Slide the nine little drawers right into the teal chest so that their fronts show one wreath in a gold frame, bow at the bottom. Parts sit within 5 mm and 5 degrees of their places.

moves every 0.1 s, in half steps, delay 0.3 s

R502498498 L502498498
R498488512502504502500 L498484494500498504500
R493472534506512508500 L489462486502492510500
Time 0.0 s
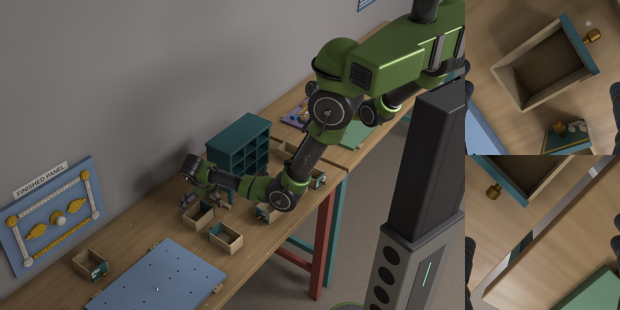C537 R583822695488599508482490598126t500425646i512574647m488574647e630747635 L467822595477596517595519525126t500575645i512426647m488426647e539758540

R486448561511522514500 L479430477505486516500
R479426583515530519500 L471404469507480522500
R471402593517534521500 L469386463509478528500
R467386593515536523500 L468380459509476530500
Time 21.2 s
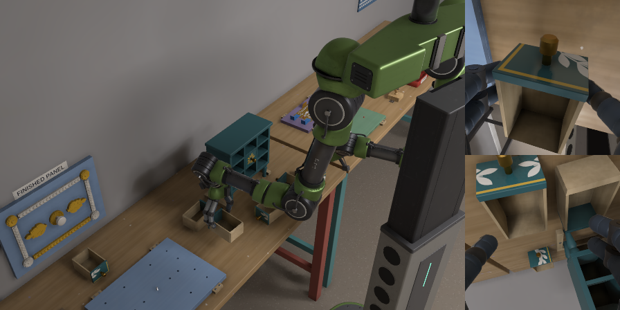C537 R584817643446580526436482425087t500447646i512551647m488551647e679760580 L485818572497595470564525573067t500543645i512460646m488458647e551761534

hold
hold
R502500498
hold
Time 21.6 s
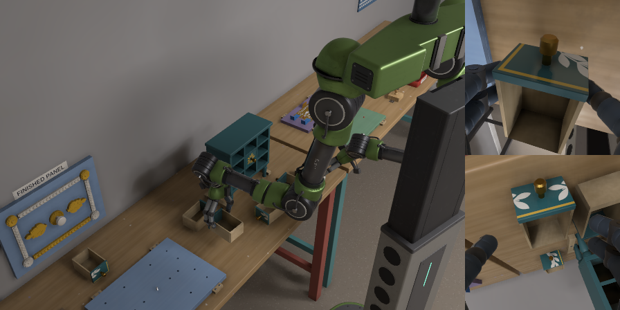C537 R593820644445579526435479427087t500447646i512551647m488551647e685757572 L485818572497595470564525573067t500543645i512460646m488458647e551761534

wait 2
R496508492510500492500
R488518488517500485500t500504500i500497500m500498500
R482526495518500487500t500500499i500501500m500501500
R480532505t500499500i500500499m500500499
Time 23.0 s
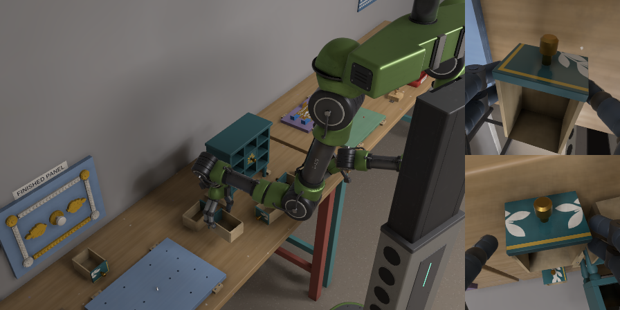C537 R586832646450580533434490425086t500448645i512551647m488551646e677760580 L485818572497595470564525573067t500543645i512460646m488458647e551761534

hold
hold
R500500500t500509500i500492500m500490500
R502502498t500512500i500489500m500487500
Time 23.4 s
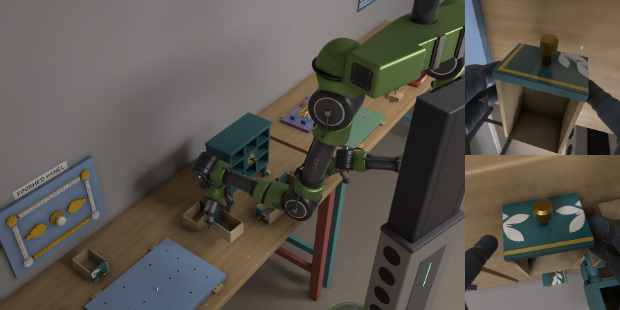C537 R586834647450580533434490425086t500448645i512551647m488551646e676761580 L485818572497595470564525573067t500543645i512460646m488458647e551761534

R502502498t500512500i500489500m500487501
Rt500501500i500494500m500499500
Rt500508500i500496500m500494500
R502498500t500518498i500490499m500486499
R502482500t500525495i500484498m500480498
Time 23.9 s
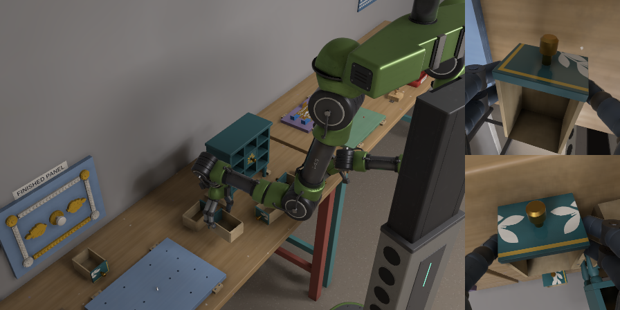C537 R585834647450580533434490425068t500457645i512542647m488543646e676761580 L485818572497595470564525573067t500543645i512460646m488458647e551761534

R502462500m500480497
R502440498t500525494i500480497m500476496
R502428498
R502428498
R502438498
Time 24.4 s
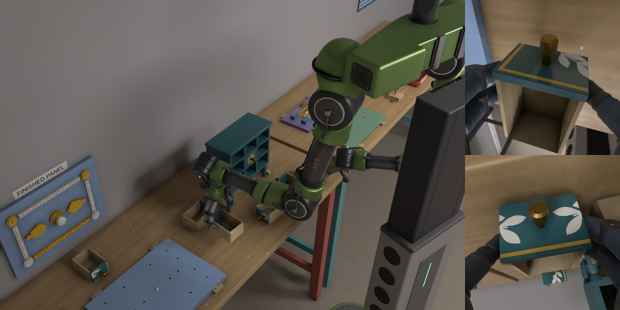C537 R586832647450580533434490425065t500460645i512541647m488543647e677760580 L485818572497595470564525573067t500543645i512460646m488458647e551761534

R502460500
hold
R502494500
hold
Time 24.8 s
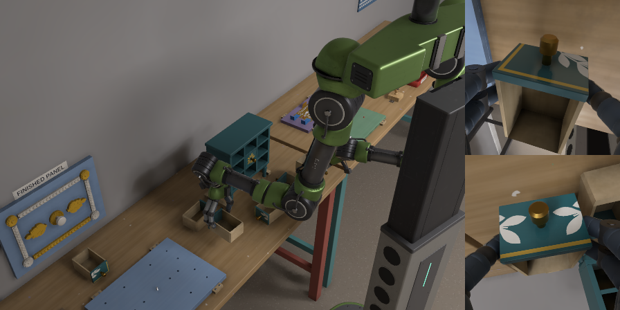C537 R586820647450580533434490426065t500460645i512541647m488543647e679760579 L485818572497595470564525573067t500543645i512460646m488458647e551761534

hold
R482480487500498502500
R461462471
R434438454502496504500
R422426445502496504500
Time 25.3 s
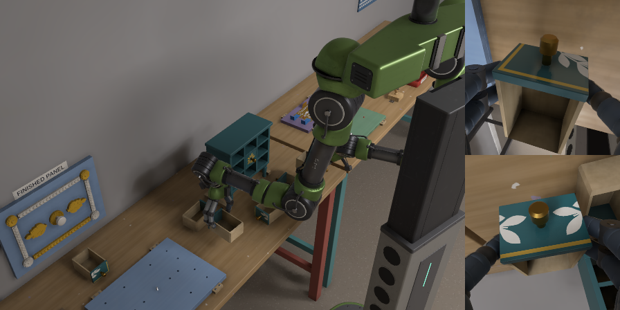C537 R586818647450580533434490425065t500460645i512541647m488543647e679760579 L485818572497595470564525573067t500543645i512460646m488458647e551761534

R414418437500494504500
R412416433
R411416429498496502500
R411418427
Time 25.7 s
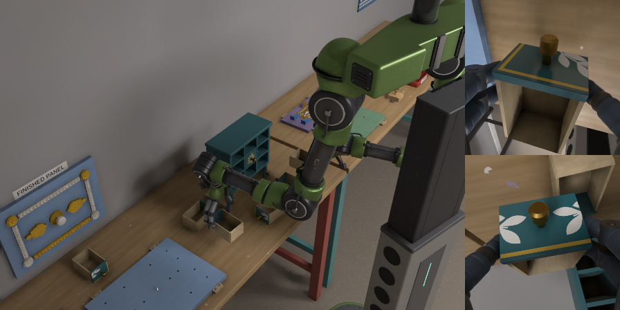C537 R576809641448579533435489424065t500460645i512541647m488543647e676761584 L485818572497595470564525573067t500543645i512460646m488458647e551761534

R411422423500496500500
R413428425
R418440439502498500500
R425454461502500502500
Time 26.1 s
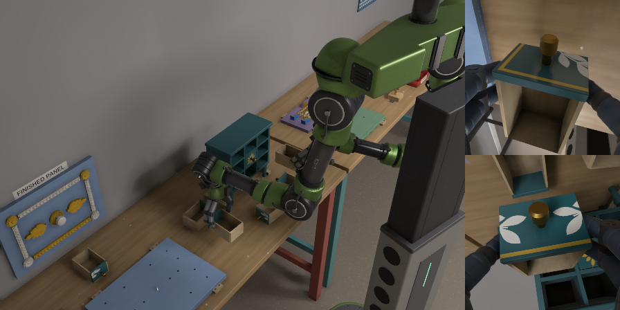C537 R561795629447579532437488423065t500460645i512541647m488543647e664763589 L485818572497595470564525573067t500543645i512460646m488458647e551761534

R439472486
R456484504
R478492509
R492496506
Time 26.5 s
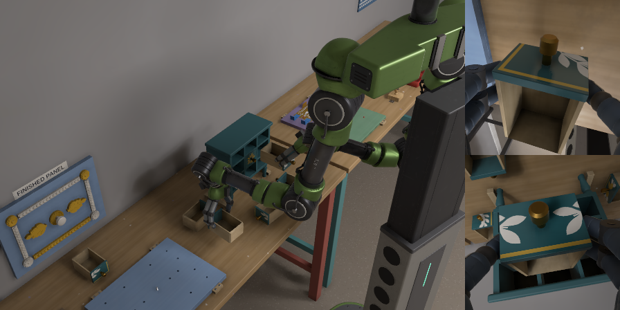C537 R546784618447578532438490422065t500460645i512541647m488543647e648763589 L485818572497595470564525573067t500543645i512460646m488458647e551761534

hold
hold
hold
R492500508
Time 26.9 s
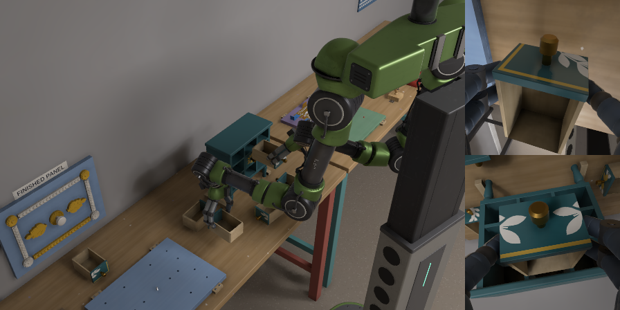C537 R540782619447578532438489422065t500460645i512541647m488543647e641762589 L485818572497595470564525573067t500543645i512460646m488458647e551761534

R481502517
R475502523500502500500
R475500523
R477498521
